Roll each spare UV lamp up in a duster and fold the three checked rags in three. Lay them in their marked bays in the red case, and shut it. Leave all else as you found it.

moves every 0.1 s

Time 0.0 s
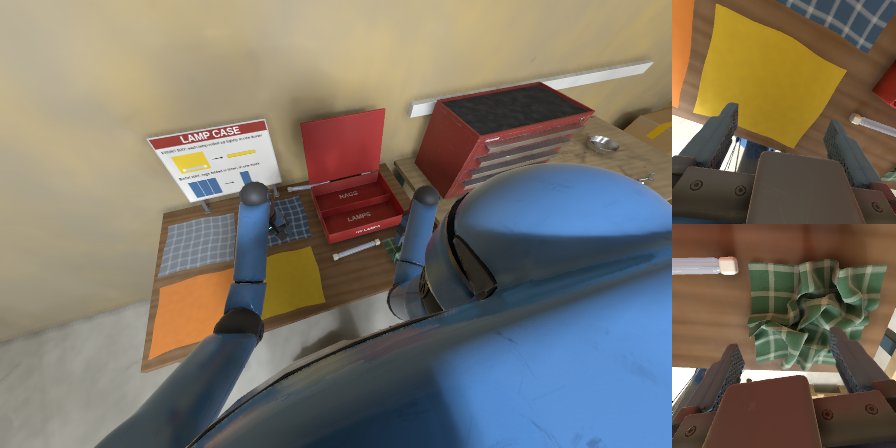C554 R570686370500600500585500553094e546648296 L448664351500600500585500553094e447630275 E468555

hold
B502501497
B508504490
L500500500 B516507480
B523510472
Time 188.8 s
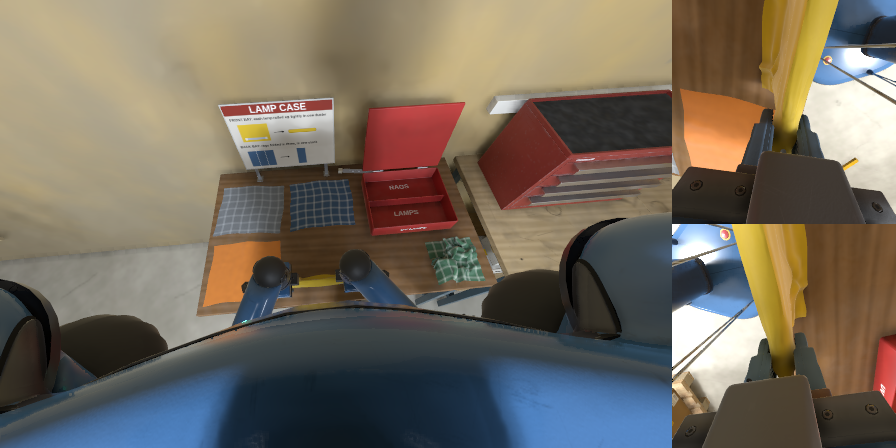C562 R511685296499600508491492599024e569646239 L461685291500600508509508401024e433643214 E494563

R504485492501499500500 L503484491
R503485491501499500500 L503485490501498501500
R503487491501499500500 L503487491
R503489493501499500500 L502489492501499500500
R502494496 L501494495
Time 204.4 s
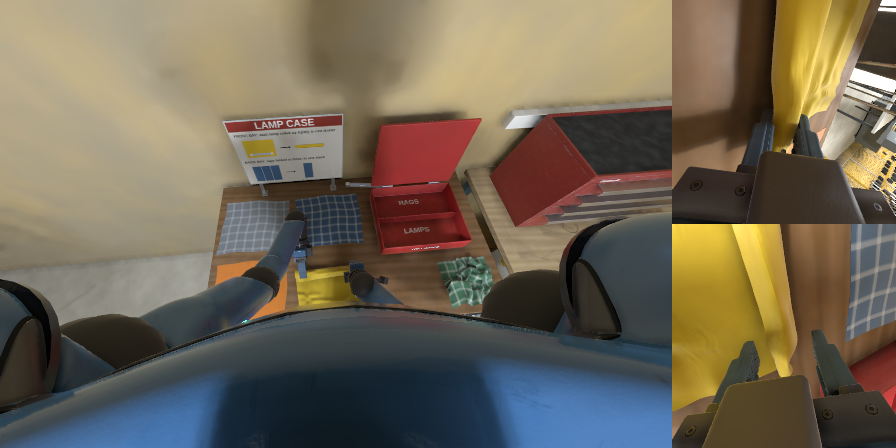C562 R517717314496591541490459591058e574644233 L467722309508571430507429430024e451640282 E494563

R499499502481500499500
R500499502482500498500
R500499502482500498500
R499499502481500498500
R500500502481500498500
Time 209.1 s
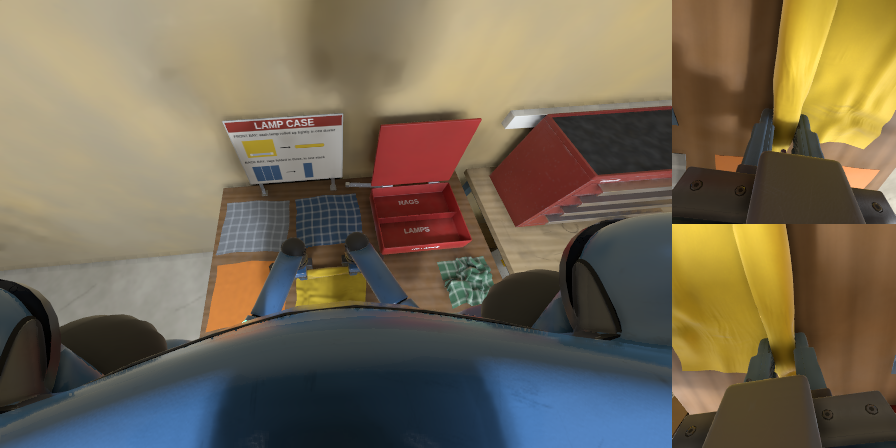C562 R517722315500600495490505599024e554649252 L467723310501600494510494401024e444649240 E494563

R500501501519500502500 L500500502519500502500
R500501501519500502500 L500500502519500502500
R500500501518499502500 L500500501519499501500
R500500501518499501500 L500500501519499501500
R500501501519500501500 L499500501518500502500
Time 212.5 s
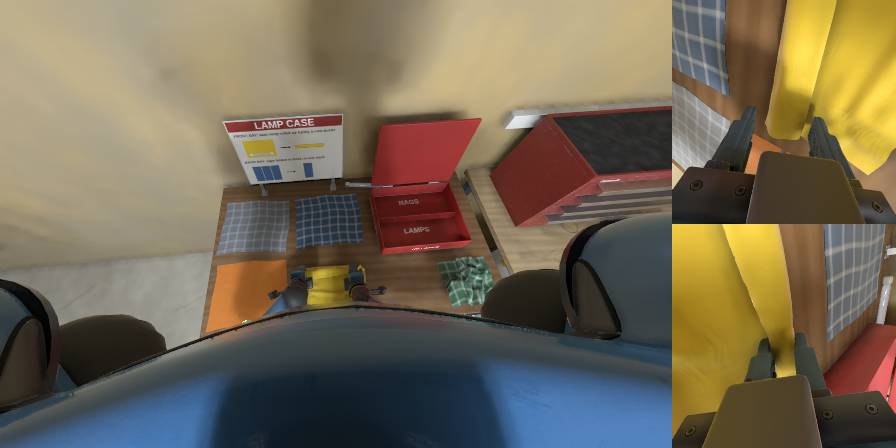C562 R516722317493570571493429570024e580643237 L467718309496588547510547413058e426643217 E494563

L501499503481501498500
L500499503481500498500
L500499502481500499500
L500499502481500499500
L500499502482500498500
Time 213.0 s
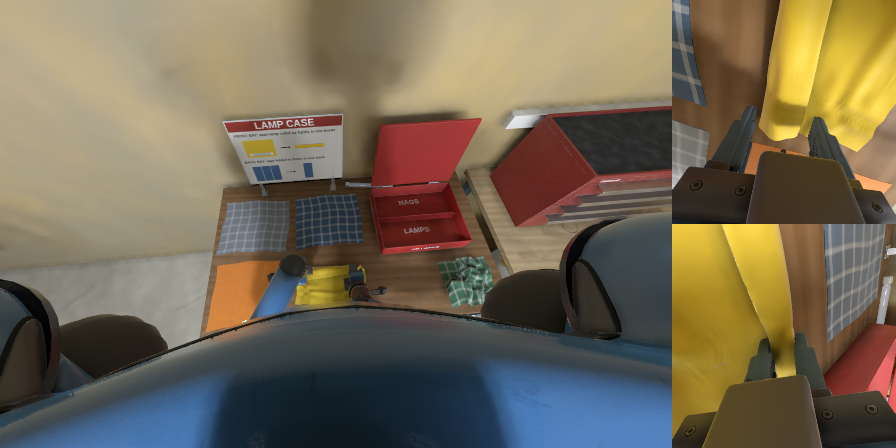C562 R516722316493570571493429570024e580643237 L467717310500599513510513401058e438647227 E494563

L499500502482500498500
L499500502482500499500
L500500502481500499500
L500500502481500498500
L499500503482500498500
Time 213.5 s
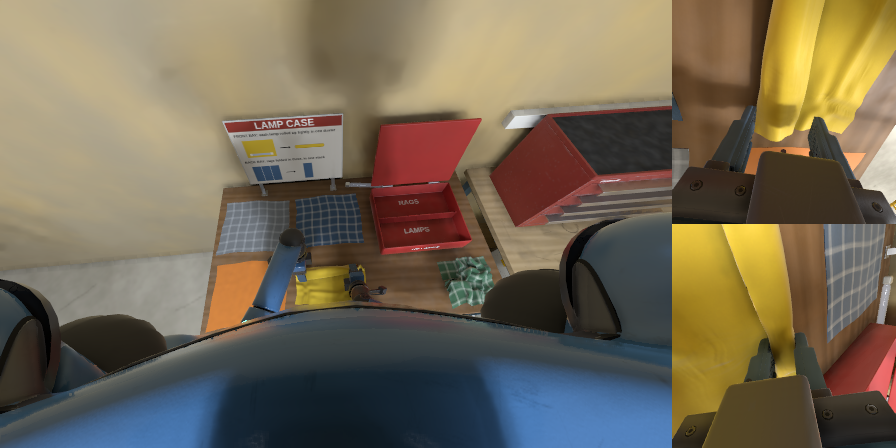C562 R516722316493570571493429570024e580643237 L467717311503597478510478403058e445649245 E494563

L499500503482500498500
L500500502481500498500
L500501501482500499500
L500504500482500499500
L500506498482500498495
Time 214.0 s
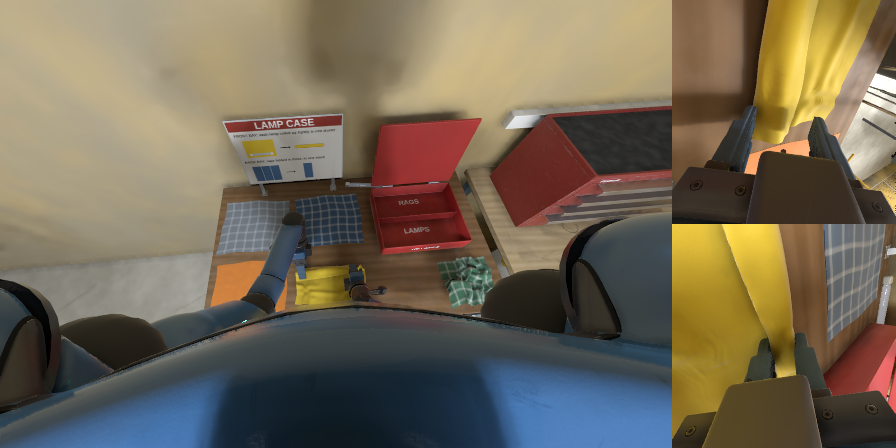C562 R516722316493570571493429570024e580643237 L467719312506583445509445417058e449646266 E494563

L500507497482500498500
L500507495483500499500
L501505494490500499500
L501505494
L500504494500500500495
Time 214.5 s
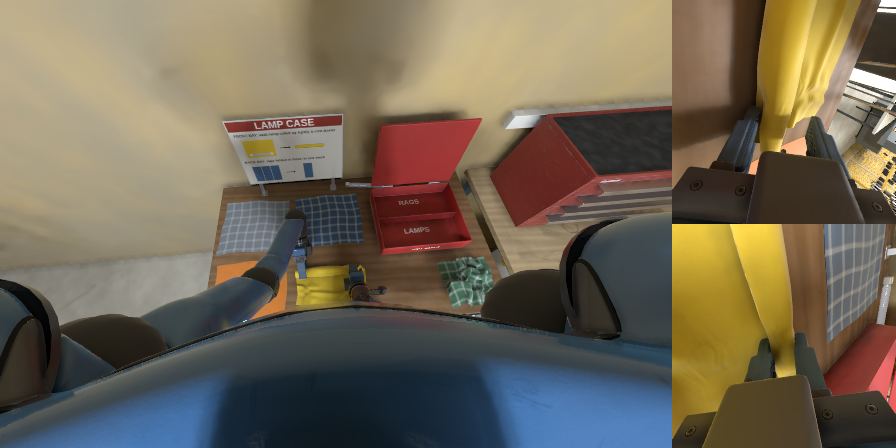C562 R516722316492570571493429570024e580643236 L467721310508571430508430429047e451640282 E494563

hold
L500502496499500500495
hold
L500501499500500500495
hold
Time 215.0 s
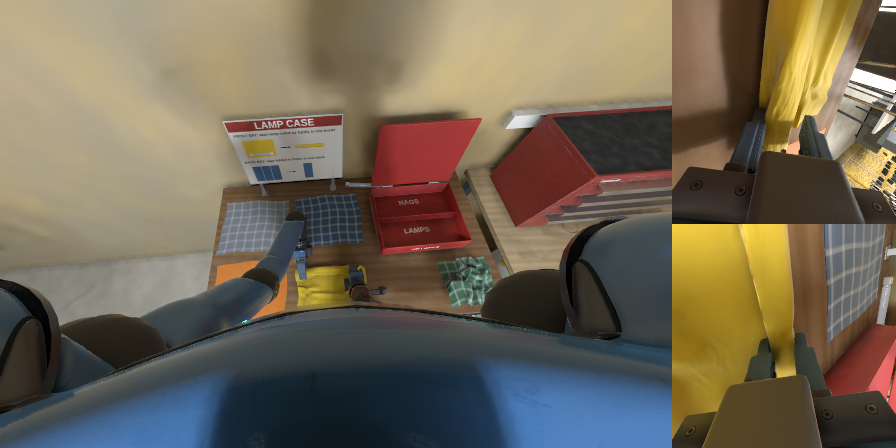C562 R516722316492570571492429570024e580643236 L467722309508571430508430429037e451641281 E494563

hold
L500499500
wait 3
L500500500500500500495
hold
hold
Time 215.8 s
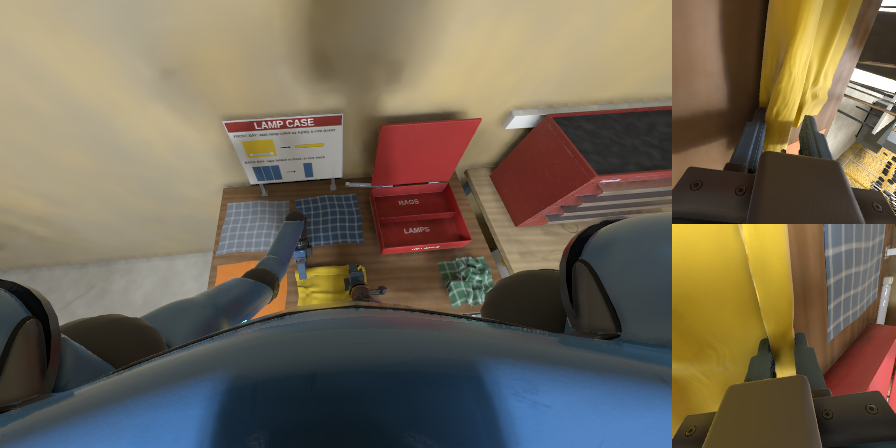C562 R516722316492570571493429570024e580643237 L467722309508571430508430429033e451641281 E494563

L500499500500500500495
hold
L500500500500500500495
hold
L500500500500500500495
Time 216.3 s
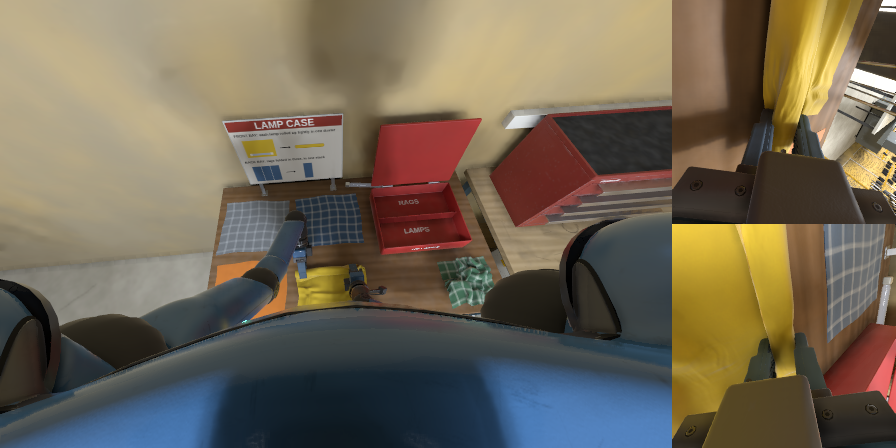C562 R516722316492570571492429570024e580643237 L467722309508571430508430429024e451641281 E494563

hold
L500499499500500499495
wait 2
R500500500500500500510
R501500500500500500505 L500500500
hold
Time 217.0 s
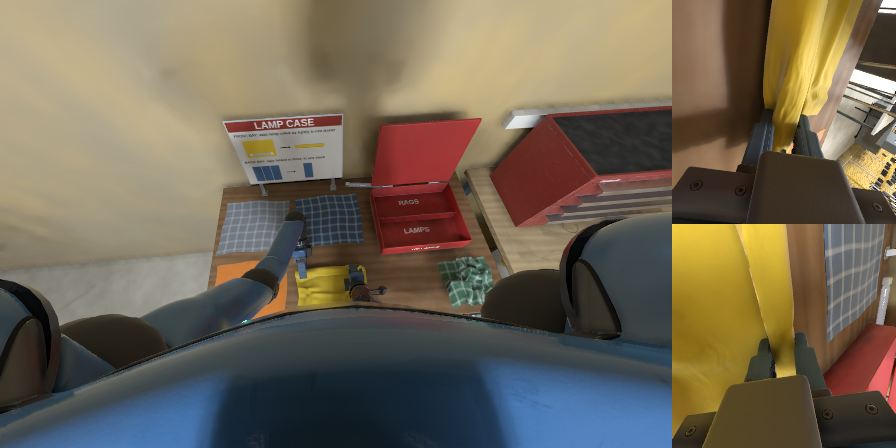C562 R516722316492570571492429570024e580643236 L467722309508571430508430429024e451641281 E494563

hold
hold
hold
R499500500
hold
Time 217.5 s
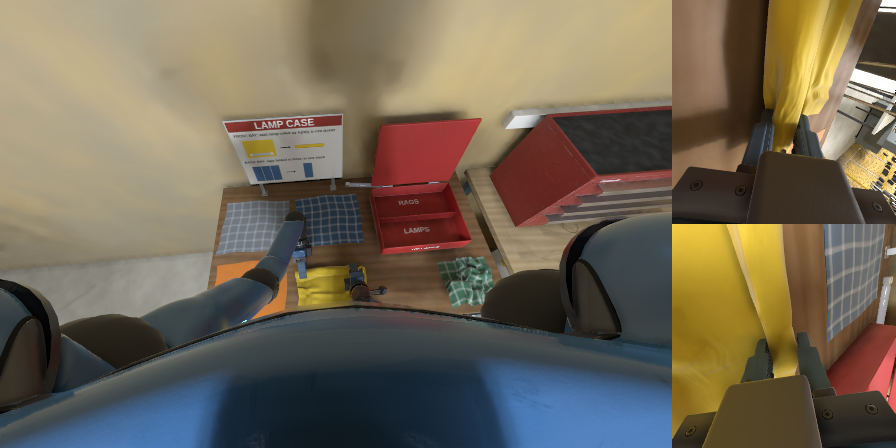C562 R517722316492570571492429570029e580643237 L467722309508571430508430429024e451641281 E494563

hold
R501495496500500500513
R501491492498500500524
R501491491492501499500
R501491494485501498529
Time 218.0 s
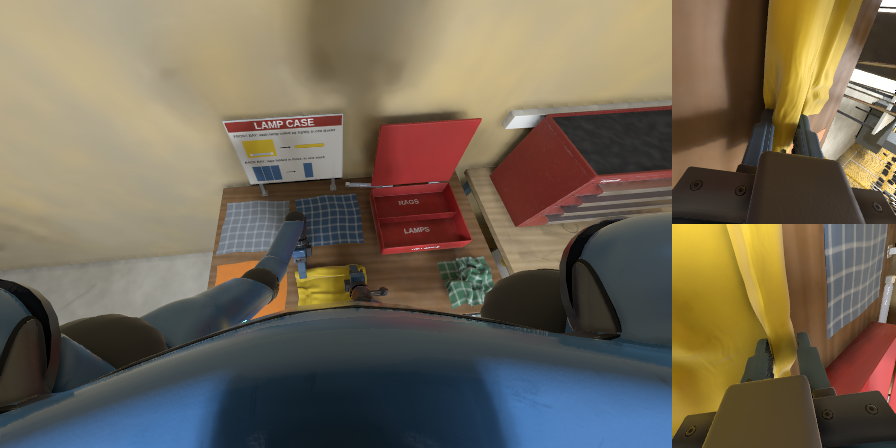C562 R517719314493574567493433574029e582642236 L467722309508571430508430429024e451641281 E494563

R500494497482500498500
R499497500482499498500
R499499502482499498500
R499499503481500499500
R499498503481500498500
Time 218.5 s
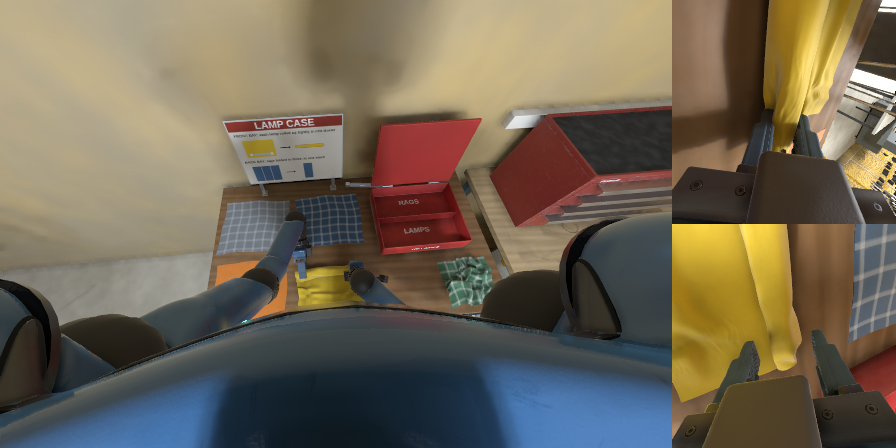C562 R517718314496593537491463592058e571645233 L467722309508571430508430429024e451641281 E494563

R499499502482500498500
R500500502482500498500
R500499502481500498500
R500499502481500498500
R500500502482500498500
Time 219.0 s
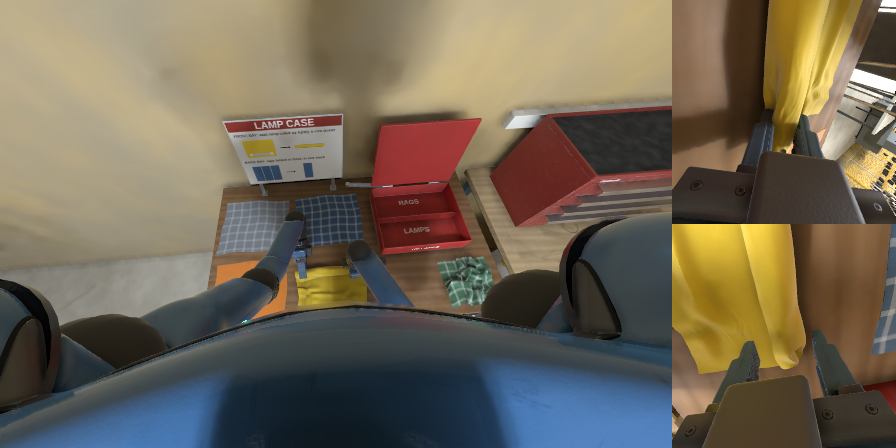C562 R517717315499600502490498599058e558648245 L467722309508571430508430429024e451641281 E494563

R500500502482500498500
R500500502482500498500
R500500502482500497500
R499500502481500497500
R499500503481500498500
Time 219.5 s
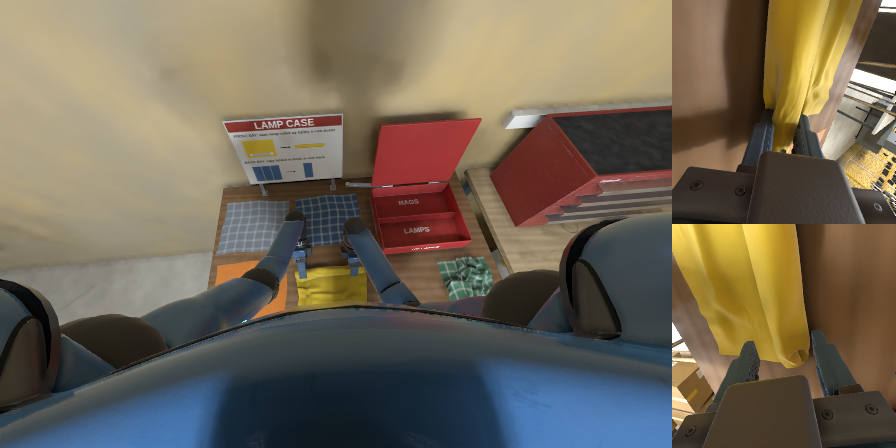C562 R516717316503594467490533594058e548648264 L467722309508571430508430429024e451641281 E494563

R500501502482500498500
R500504500482500498500
R500506498482500498495
R501507496482500498500
R501506495483500498500
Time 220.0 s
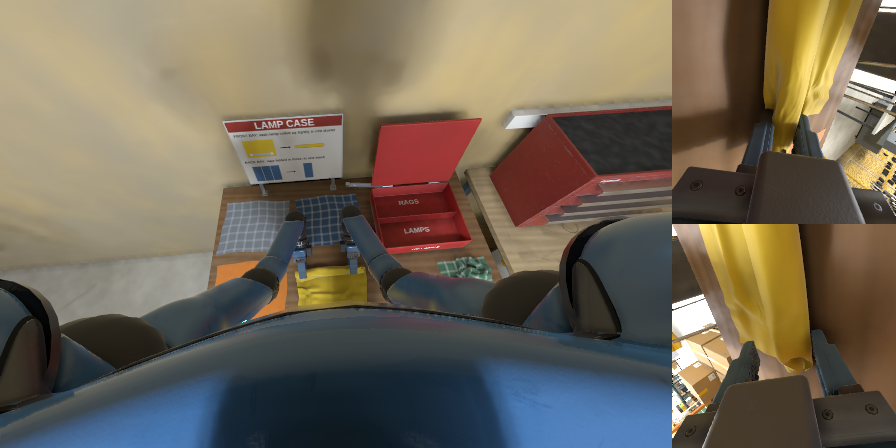C562 R517720316506577437492564577058e540643285 L467722309508571430508430429024e451641281 E494563

R500505495490500499500
R501505494
R501504494500500500495
hold
R501502496500500500495
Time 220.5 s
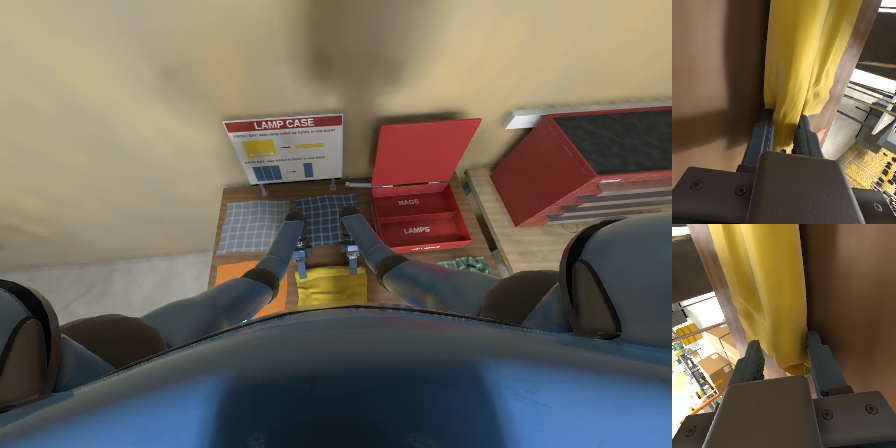C562 R517721315507571430493570571048e538640290 L467722309508571430508430429024e451641281 E494563

hold
R500501500500500500495
hold
hold
hold
hold
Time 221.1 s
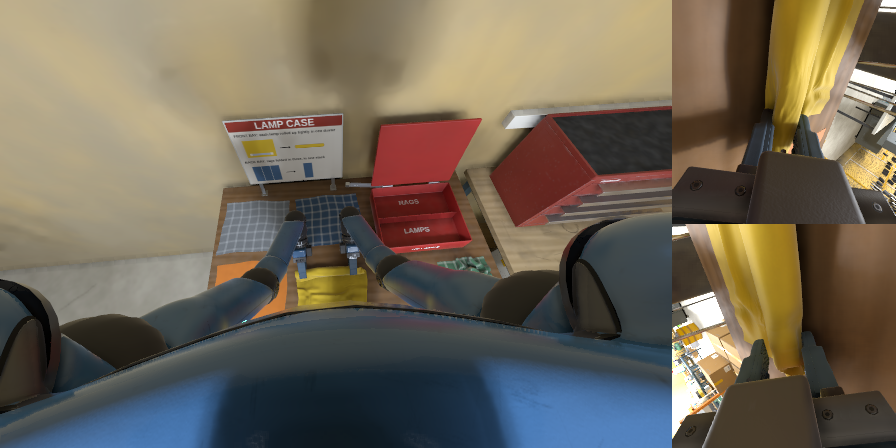C562 R517722314507571430493570571037e538641290 L467722309508571430508430429024e451641281 E494563

R500499500500500500495
hold
R500500499500500500495
R500500499
R500500500500500500495
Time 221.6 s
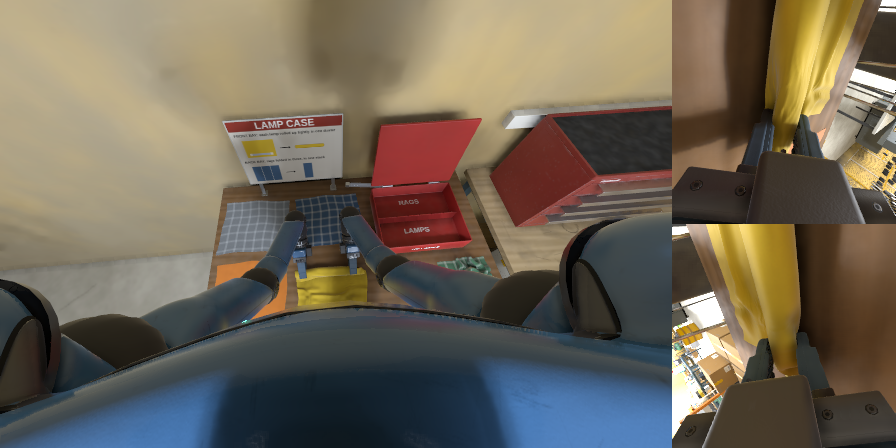C562 R517722314507571430493570571027e538641290 L467722309508571430507430429024e451641281 E494563

hold
R500499500500500500495
hold
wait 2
R500500500505500501500 L500500500506500501500
R500501500511500502500 L500501501511499502500
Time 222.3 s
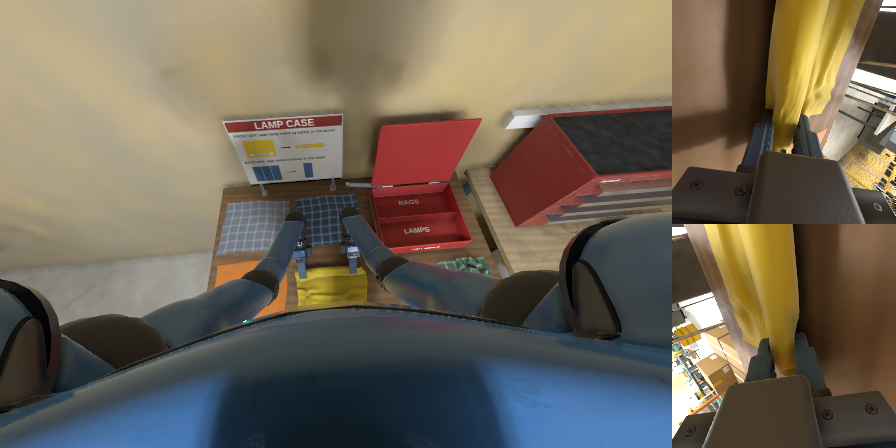C562 R517722314507573432493568573024e539642287 L467722309508574433507432427024e451642278 E494563

R500501498514500502500 L500501499514499502500
R500500498515500502500 L501500499516500502500
R500500499516499502500 L501500500516500502500
R499500501517500502500 L500500502517499501500
R499500501517500502500 L500501502517499501500
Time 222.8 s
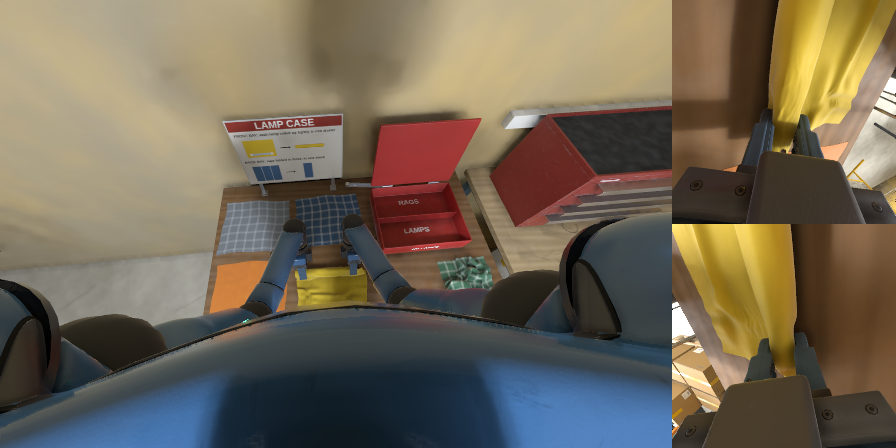C562 R517722314504590458491543590024e546648269 L467722310505590457509457410024e448648260 E494563

R499501501517499502500 L500501501517499502500
R500501501518499502500 L500500501518499502500
R500500500518500502500 L500500501519499502500
R500500500519500502500 L500500501519500502500
R500500501519499502500 L500500501519500502500
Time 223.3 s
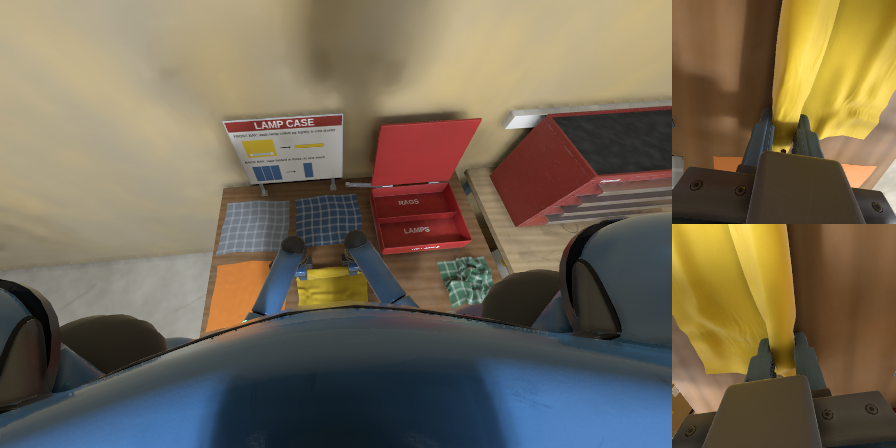C562 R517722315501600491490509599024e554649252 L467723310501600490510490401024e444649240 E494563

R500500501519500502500 L500500502519499501500
R500501501519500502500 L500500502519499501500
R499501501519499502500 L500499502519500502500
R500500501519499502500 L500499501519499502500
R500500501518500502500 L500500501519499501500
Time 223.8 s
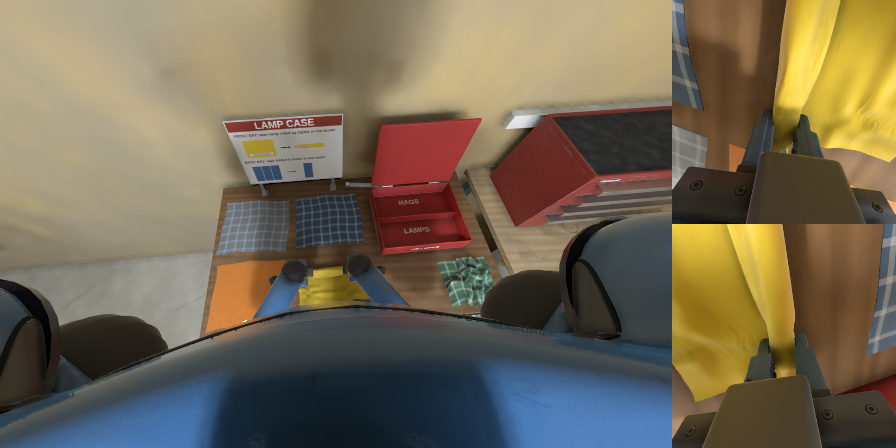C562 R517722316497596527490473596024e565647238 L467722311498596526510526404024e436647225 E494563

R500501500518500502500 L500500501518500501500
R500501500518500502500 L500500501517500502500
R500500501517500502500 L500499502517499502500
R500500501516499501500 L500499501517499501500
R500500501515500501500 L500499501516500501500
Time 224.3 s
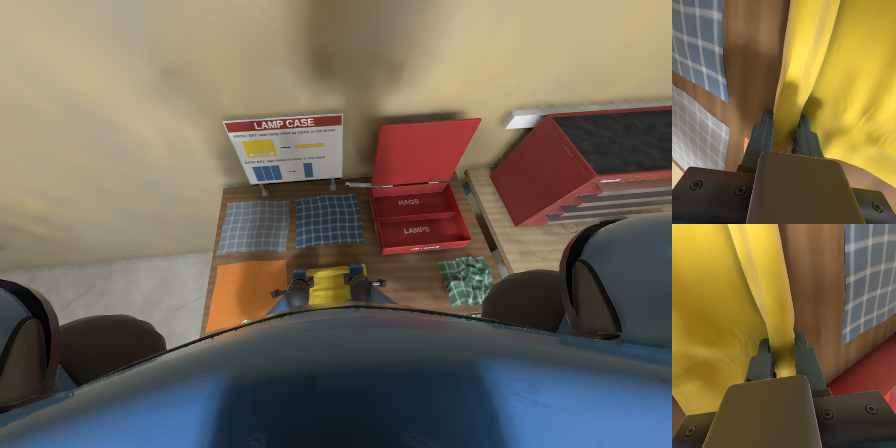C562 R517722316494582557492443582024e576644234 L467722311494582557508557418024e426643219 E494563

R500500500514500502500 L500499501514500501500
R500499500513499501500 L500499501513500500500
R500500500508500501500 L500499500508500500500
hold
hold
